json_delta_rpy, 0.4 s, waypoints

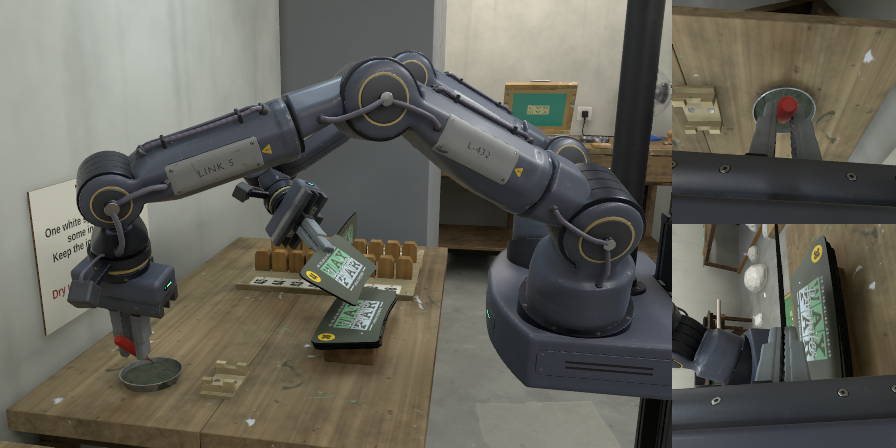R 444 128 133, -64 65 -41, 54 -1 -84, 2. L 627 400 73, 10 -26 -96, 99 0 10, 12. Base. Camera 226 1068 415, 20 -95 -24, -98 -20 -1

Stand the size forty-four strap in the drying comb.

{"right": {"position": {"x": 26.3, "y": -66.3, "z": 58.9}, "rotation": {"roll": -0.4, "pitch": -16.0, "yaw": 0.3}, "grip": 0.00}, "left": {"position": {"x": -0.9, "y": -2.2, "z": 2.4}, "grip": 0.00}}
